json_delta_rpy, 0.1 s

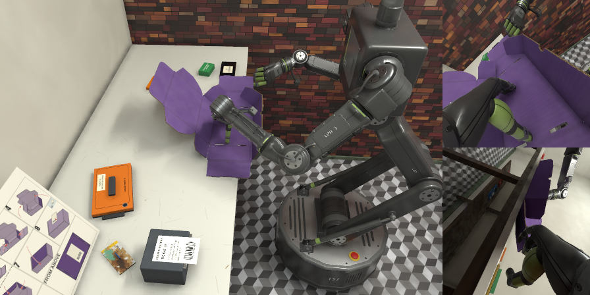R 420 -307 830, 92 -23 -33, 25 97 4, 41, tips 14 8 118, 16 85 119, 6 43 74, -10 40 66, -22 39 59. L 493 41 815, 2 -3 -100, -3 100 -3, 96, tips 15 11 123, 21 -105 125, 4 -106 125, -13 -107 122, -28 -104 102. Base. Camera 378 1098 1711, 10 -73 -68, -99 -11 -2

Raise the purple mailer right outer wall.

{"right": {"position": {"x": 0.9, "y": 3.0, "z": 4.6}, "rotation": {"roll": 3.0, "pitch": 0.3, "yaw": 1.6}, "thumb": {"thumb_x": 0.2, "thumb_y": 0.0, "thumb_z": -1.0}}, "left": {"position": {"x": 0.1, "y": 0.4, "z": -0.1}, "grip": 0.91}}
